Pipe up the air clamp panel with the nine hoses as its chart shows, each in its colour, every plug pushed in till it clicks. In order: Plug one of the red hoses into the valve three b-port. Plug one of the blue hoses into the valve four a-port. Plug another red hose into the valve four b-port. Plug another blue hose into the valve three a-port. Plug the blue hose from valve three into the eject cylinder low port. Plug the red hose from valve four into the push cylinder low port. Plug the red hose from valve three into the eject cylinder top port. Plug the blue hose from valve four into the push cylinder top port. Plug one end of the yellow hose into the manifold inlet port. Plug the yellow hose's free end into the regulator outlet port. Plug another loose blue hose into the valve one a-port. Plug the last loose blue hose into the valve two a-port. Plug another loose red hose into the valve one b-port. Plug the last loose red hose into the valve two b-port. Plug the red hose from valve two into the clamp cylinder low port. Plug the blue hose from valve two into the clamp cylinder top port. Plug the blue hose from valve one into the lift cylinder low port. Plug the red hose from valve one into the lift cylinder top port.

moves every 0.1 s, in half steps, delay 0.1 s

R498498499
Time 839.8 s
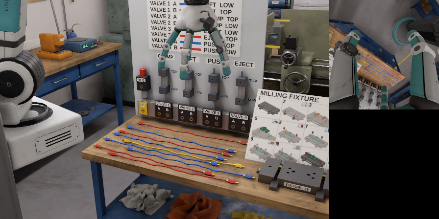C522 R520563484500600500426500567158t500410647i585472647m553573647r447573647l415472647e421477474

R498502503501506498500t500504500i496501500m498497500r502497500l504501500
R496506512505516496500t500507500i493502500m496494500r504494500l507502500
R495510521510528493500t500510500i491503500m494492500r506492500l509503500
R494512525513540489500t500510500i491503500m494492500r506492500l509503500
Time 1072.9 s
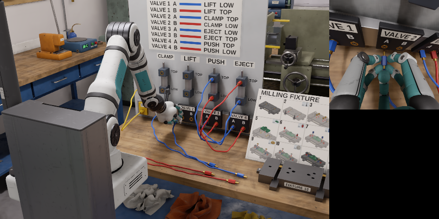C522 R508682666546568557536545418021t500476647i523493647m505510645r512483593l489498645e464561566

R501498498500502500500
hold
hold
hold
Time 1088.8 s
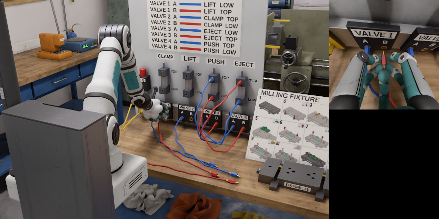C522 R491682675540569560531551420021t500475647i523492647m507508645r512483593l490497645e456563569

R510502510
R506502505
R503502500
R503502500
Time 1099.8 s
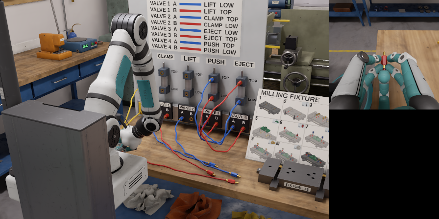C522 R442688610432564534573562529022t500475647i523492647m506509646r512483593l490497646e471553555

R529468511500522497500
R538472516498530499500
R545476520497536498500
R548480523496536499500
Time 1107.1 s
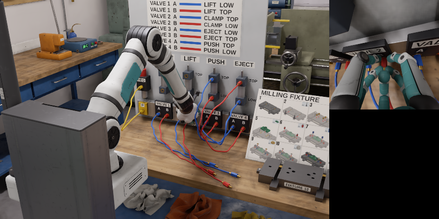C522 R524681667514567573507573432024t500476647i523493647m502514646r512483593l487503646e482564561

R502492507
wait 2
R500496500
R498500493
R493502490
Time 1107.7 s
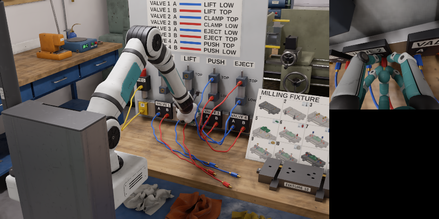C522 R524681667514567573507573432024t500476647i523493647m503514646r512483593l488502646e482564561

R493502490m492490493l511504493
R494500491m490492493l509506494
hold
Rm489494493
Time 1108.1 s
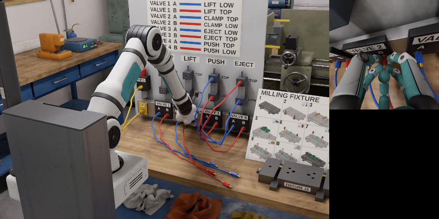C522 R523682666514566574507574433022t500476647i523493647m506510646r512483593l490498646e481563561

Rl509508493
Rm502502500l495499500
Rm503504500l492497501
Rm503505499l492497500
Rm502503500
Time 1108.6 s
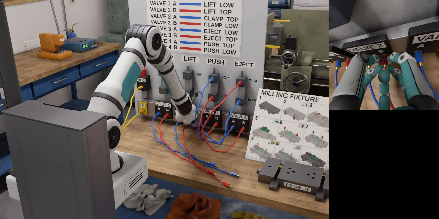C522 R523682665514566574508574433024t500476647i523493647m508512646r512483593l486497646e481563561

Rm500500501l500499500
Rm499498501l503500501
Rm499497501
hold
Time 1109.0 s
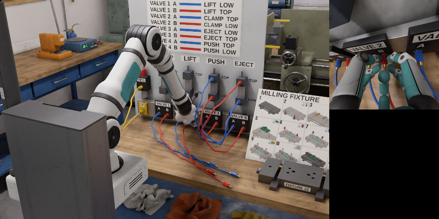C522 R523682665514566574507573433025t500476647i523493647m508514647r512483593l484496646e481563561

hold
hold
R499490492
R499480484
R500468473
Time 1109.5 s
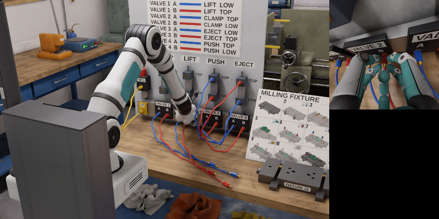C522 R522681665514566574507573433024t500476647i523493647m508512647r512483593l486496646e481563560

R496460462
R476460441496500502500
R460462419492504504500
R452466400487512508500
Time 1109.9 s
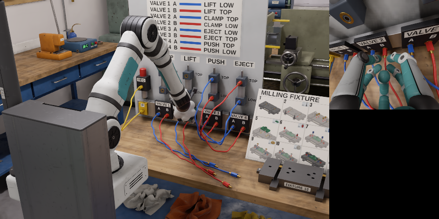C522 R519674655514568572507572431024t500476647i523493647m508512647r512483593l486496646e478555554

R451468390483520513500
R457472382479530515500
R466478384478536513500
R479488410483532510500
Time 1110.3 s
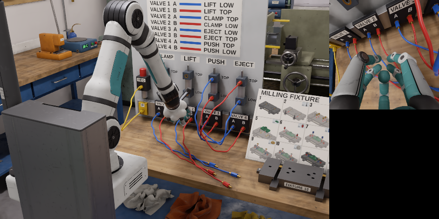C522 R510667631520577561488563424024t500476647i523493647m508512647r512483593l486496646e469541539

R490496439488526506500
R495500452489522505500
R496498455489520505500
R497498450490524503500
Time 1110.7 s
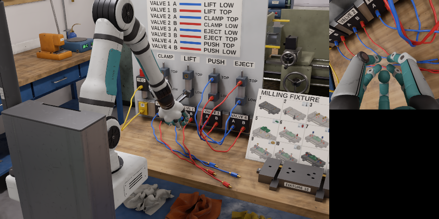C522 R508666618526583549471555422024t500476647i523493647m508512647r512483593l486496646e463536530

R501500434488534503500
R506502420483546503500
R512504419482552501500
R517508423481554499500
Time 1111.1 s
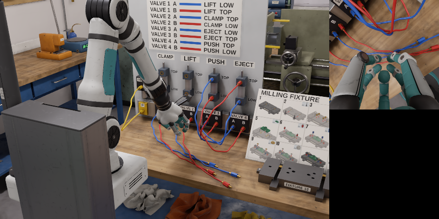C522 R509666603535588532449547428024t500476647i523493647m508512647r512483593l486496646e459533524

R522512429481554496500
R526514434482552494500
R529516440483552493500
R533518445483552490500
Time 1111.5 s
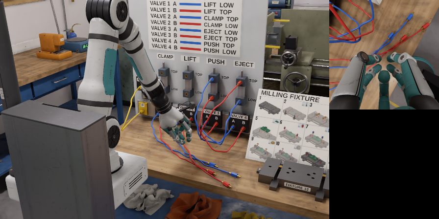C522 R514669588545589505426541447024t500476647i523493647m508512647r512483593l486496646e459534526

R535522449482552487500
R537524453482550484500
R539526454481550481500
R542528456481550481500
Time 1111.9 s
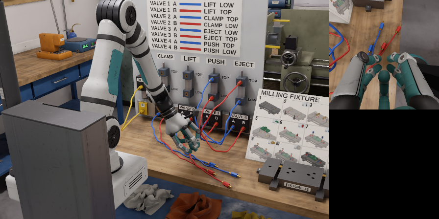C522 R522674577550583476414544473024t500476647i523493647m508512647r512483593l486496646e464538536

R547530460483548480500
R550534462484546478500
R552536466485542477500
R550534472488536479500
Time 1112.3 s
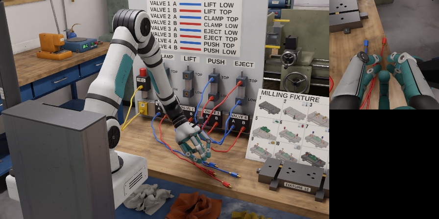C522 R532681568549571449417555497024t500476647i523493647m508512647r512483593l486496646e474549549

R545530479492526487500
R535524486498516493500
R519514491
hold
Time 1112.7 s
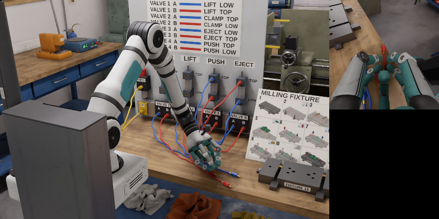C522 R541687564544564437422562508024t500476647i523493647m508512647r512483593l486496646e483560557

hold
hold
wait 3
R500498500
hold
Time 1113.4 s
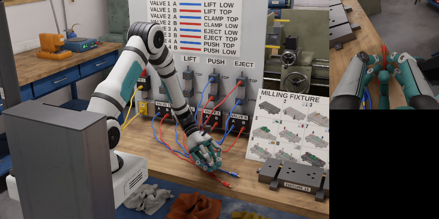C522 R541687564545564438422562508024t500476647i523493647m508512647r512483593l486496646e483560557

hold
R502500494
R514508478500498500500
R524516461500496500500
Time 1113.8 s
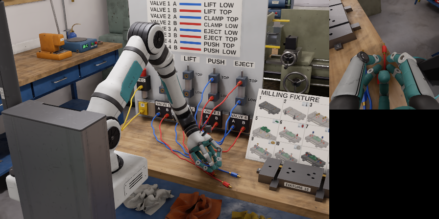C522 R541687564545564438422562508024t500476647i523493647m508512647r512483593l486496646e484560557

R530520452500496500500
R530520452500496500500
R523522465
R513522479
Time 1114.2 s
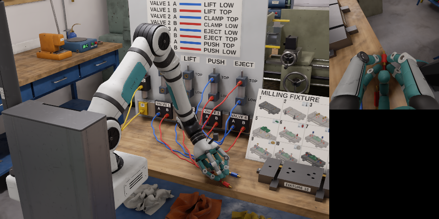C522 R547691554546564439422562506024t500476647i523493647m508512647r512483593l486496646e488561554

R506518492
R502512497
R500506497
Rm500501500l500500501
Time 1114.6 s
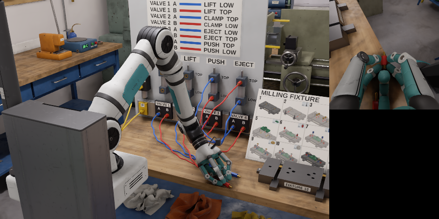C522 R549695553547564439422562505023t500476647i523493647m509510647r512483593l487495646e491564555

Rm499502500
Rm499504500l499502502
Rm492494497l509505498
Rm489488490l515507490
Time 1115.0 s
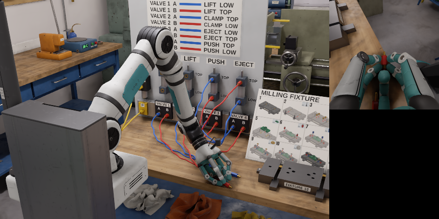C522 R549695553547564439422562505023t500476647i523493647m509511646r512483593l488495647e491564555

Rl513507490
Rm491491492l511507491
Rm491493493l509508492
Rm492493494
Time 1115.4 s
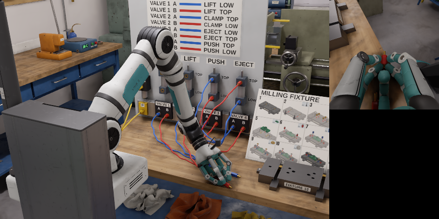C522 R549695553547564439422562505021t500476647i523493647m507507644r512483593l491495645e491564555

hold
hold
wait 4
R501496498
R501494498
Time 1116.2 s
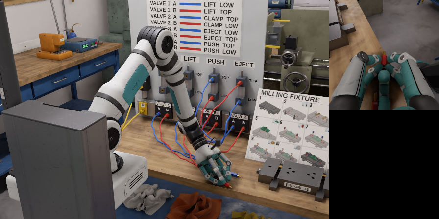C522 R549695553547564439422562506021t500476647i523493647m506508644r512483593l491495645e491564555

R500494497
R498492499
R498486499
R500480497
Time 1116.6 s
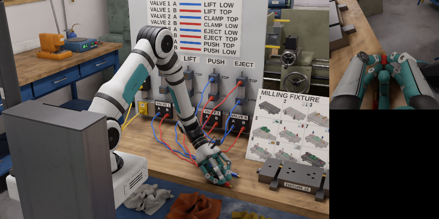C522 R549694553547564439422562506021t500476647i523493647m506508644r512483593l491495645e491563555

R500472497
R501470498
R500480497
R500492497
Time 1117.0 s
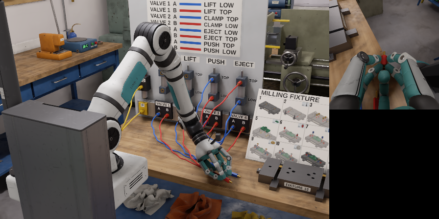C522 R549689553547564439422562506021t500476647i523493647m506508644r512483593l491495645e489560552

hold
hold
R492480504503496500500
R483456510505494496500
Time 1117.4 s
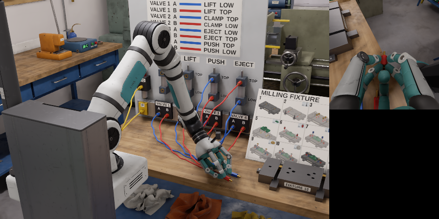C522 R549688553547564439422562505021t500476647i523493647m506508644r512483593l491495645e489559552

R473430520508490496500
R464416528510484497500
R460410535513480499500
R457414538512476501500
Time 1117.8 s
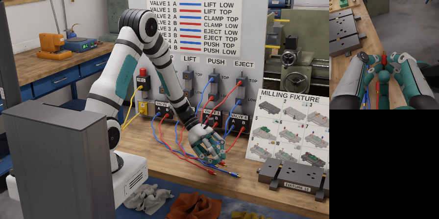C522 R542673558554566448423564502021t500476647i523493647m506508644r512483593l491495645e479549545

R458418541513474502500
R457420545512472504500
R456422550514470505500
R455428554514468505500
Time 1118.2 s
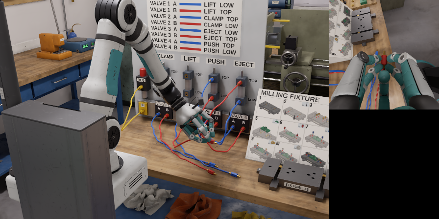C522 R533656569561572466422563492021t500476647i523493647m506508644r512483593l491495645e464537531

R454434556512466504500
R456438557509464504500
R457442558509464504500
R456448560509464504500
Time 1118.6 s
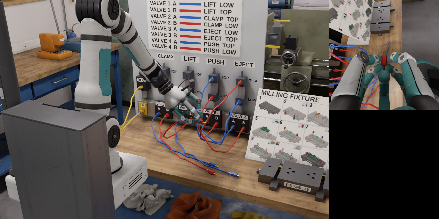C522 R523642582565575489425561477021t500476647i523493647m506508644r512483593l491495645e454531517

R458452561506464505500
R460454562505462504500
R460460565503462502500
R459464566503464502500
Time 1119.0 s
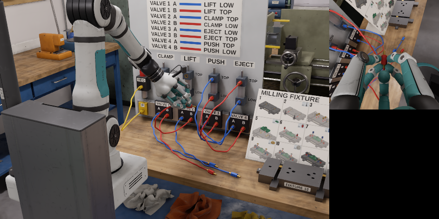C522 R514632596563577509432561460021t500476647i523493647m506508644r512483593l491495645e450530508

R460468568502464501500
R461470570502462501500
R461474570500462500500
R462478572500462500500
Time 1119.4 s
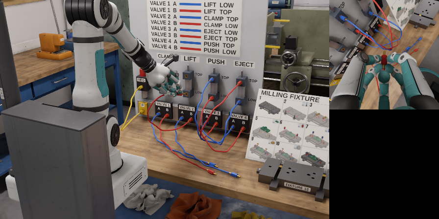C522 R505626612558577526445561443021t500476647i523493647m506508644r512483593l491495645e449530507

R464482573500462497500
R464484573500462497500
R465490576498462496500
R465496576496462495500
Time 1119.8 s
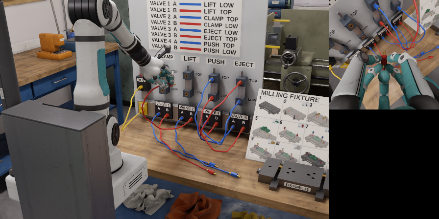C522 R496622628550576540464561429021t500476647i523493647m506508644r512483593l491495645e449530512

R466500577496464495500
R468504578498464493500
R470514582498464493500
R471522583498464493500
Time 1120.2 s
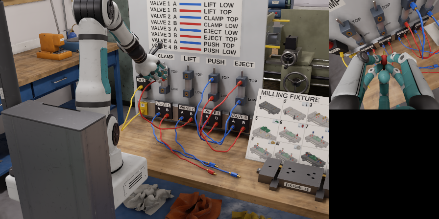C522 R489623646542576550487559421021t500476647i523493647m506508644r512483593l490495645e450532522

R477534582496464492500
R483544581496466492500
R489558576496468492500
R496566569496474492500
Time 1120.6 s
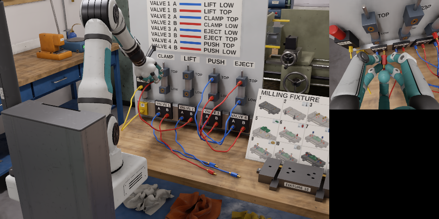C522 R483631665533576556511556418021t500476647i523493647m506508644r512483593l490496645e452537537

R504570555495482494500
R509568541495490496500
R512554524496496499500
R512536514
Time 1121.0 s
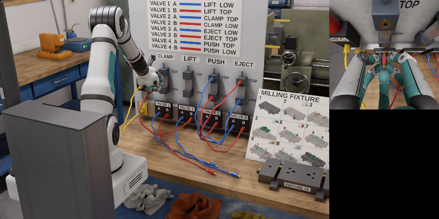C522 R484647676529577556523551418021t500476647i523493647m506508644r512483593l490496645e454546552

R508516506
R504504501500500500500
hold
R501498498
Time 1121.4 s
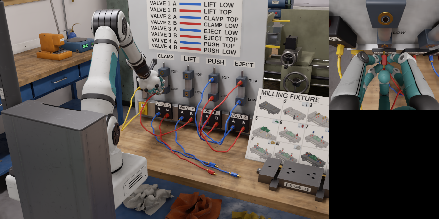C522 R485650678529578556523551417021t500476647i523493647m506508644r512483593l490496645e455549556

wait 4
R501496496
hold
hold
R501498496
hold
hold
R507490508
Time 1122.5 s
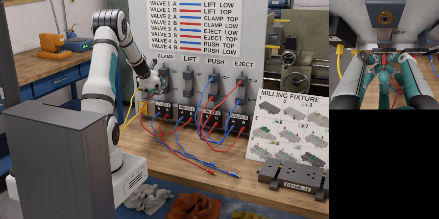C522 R485650678529578556523551417021t500476647i523493647m506508644r512483593l490496645e455549556

R512486514
R512492511
R506498505
R502502501
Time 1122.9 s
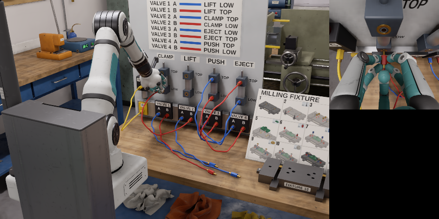C522 R487649681529578556523551417021t500476647i523493647m506508644r512483593l490496645e456550557

R501502498
R503500500
R504498501
R502500501
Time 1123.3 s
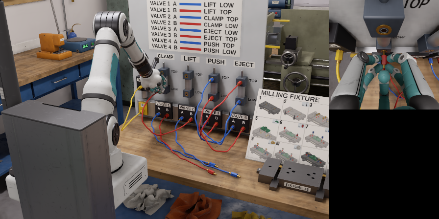C522 R487650681529578556523551417021t500476647i523493647m506508644r512483593l490496645e456551558

R503500500
R503500500
R503502500
hold
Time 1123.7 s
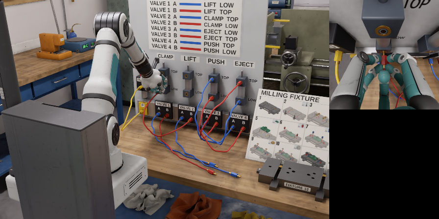C522 R488650682529578556523551417021t500476647i523493647m506508644r512483593l490497645e456552558

hold
hold
R504498505
R506496512
